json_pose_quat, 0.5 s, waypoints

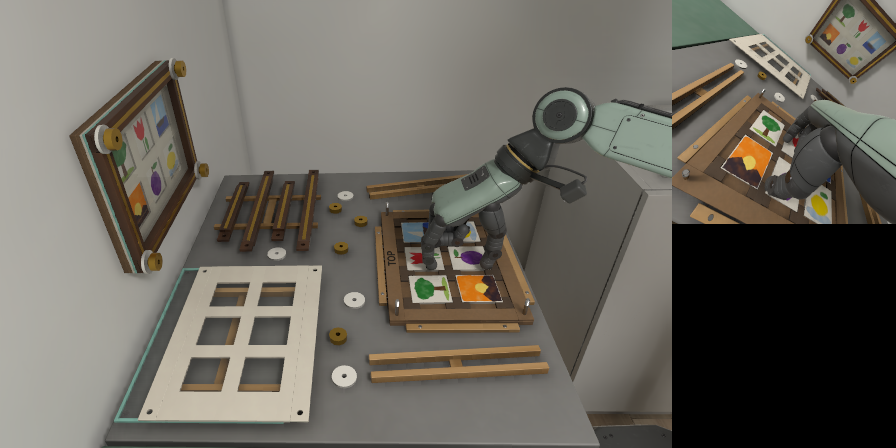R 462 -209 813, -2 0 -100, 100 -5 -2, 44, tips 20 13 149, 20 99 150, 8 53 89, -13 49 80. Base. Camera 644 369 1306, 1 -81 -58, -100 1 -4
{"arm": {"position": [0.462, -0.209, 0.813], "rotation": [0.006, -0.724, -0.690, 0.007], "gripper": 0.044, "thumb": [0.020, 0.013, 0.149], "index": [0.020, 0.099, 0.150], "middle": [0.008, 0.053, 0.089], "ring": [-0.013, 0.049, 0.080]}, "base": [0.000, 0.000, 0.000]}

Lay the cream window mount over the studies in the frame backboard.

{"arm": {"position": [0.541, -0.146, 0.862], "rotation": [-0.006, -0.724, -0.689, -0.004]}}
